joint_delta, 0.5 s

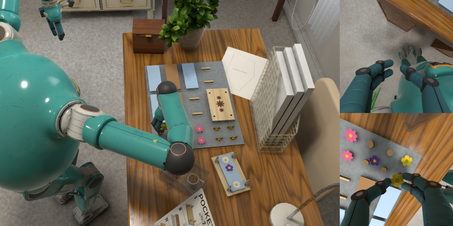R joints 74 100 -55 135 -89 77 69, 363 -320 79, 1 -1 -100, -98 22 -1, 21, tips 0 -19 145, 12 21 146, -12 18 146. L joints 132 74 -52 137 -43 100 -3, 253 149 320, -1 1 -100, -26 -97 0, 14, tips 0 16 146, 12 -14 147, -12 -14 147. Torso joints 396. Base. Camera -173 -789 1271, 42 35 -84, 70 -71 5

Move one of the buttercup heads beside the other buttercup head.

R487465492520462500548485t500513495i500490497m500490497 L500500500500500500500501t500501500i500499500m500499500 B500500500
